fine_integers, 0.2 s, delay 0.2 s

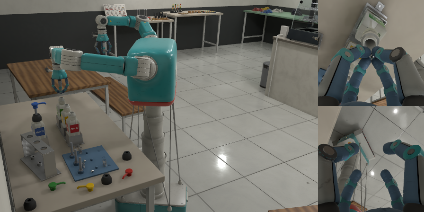R 399 -423 297, -1 0 -100, -93 -36 1, 49, tips 0 -31 123, 31 0 123, 0 31 123, -31 0 123. L 501 146 208, 0 1 -100, 36 -93 -1, 6, tips 0 11 124, 10 0 123, 0 -9 123, -10 0 123. Base. Camera -155 1731 825, 7 -92 -39, -100 -8 2
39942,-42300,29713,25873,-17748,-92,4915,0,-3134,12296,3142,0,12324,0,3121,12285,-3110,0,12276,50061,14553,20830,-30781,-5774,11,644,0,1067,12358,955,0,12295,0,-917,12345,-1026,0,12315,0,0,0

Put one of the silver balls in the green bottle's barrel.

39921,-42310,29718,25881,-17751,-83,4883,0,-3085,12293,3102,0,12316,0,3052,12275,-3056,0,12266,50020,14637,20306,-30798,-5782,-23,0,0,-55,11774,-553,0,11469,0,713,11395,500,0,11469,1,0,4
